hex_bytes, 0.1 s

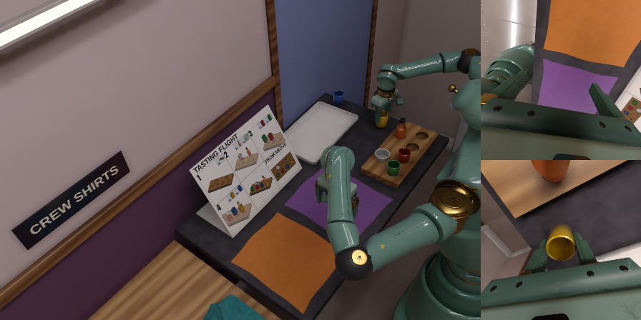R 448 1217 1438, -1 100 1, -80 0 -60, 45. L 165 1088 871, 0 100 -1, -74 1 67, 110. Base. Camera 1276, -9 69 71, 99 12 0

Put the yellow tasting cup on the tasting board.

85779273B7FD7F77E0A4E800800800800800800000800800800
